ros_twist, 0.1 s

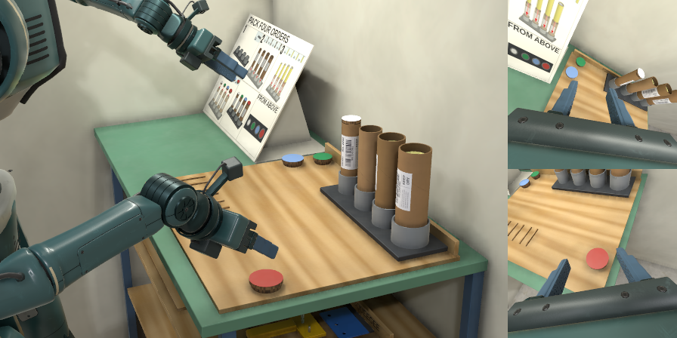R 421 -159 104, 59 50 -64, 66 -76 1, 78. L 481 331 241, 77 -1 -63, 26 -91 33, 49. Base. Camera 265 -1172 656, 15 91 -38, 98 -17 -3

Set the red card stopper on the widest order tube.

right_twist: {linear: {x: -0.001, y: 0.001, z: -0.011}, angular: {x: 0.00, y: 0.00, z: 0.00}}
right_gripper: {position: 0.078}
left_twist: {linear: {x: 0.000, y: 0.000, z: 0.000}, angular: {x: 0.00, y: 0.00, z: 0.00}}
left_gripper: {position: 0.049}
cmd_vel: {linear: {x: 0.000, y: 0.000}, angular: {z: 0.00}}
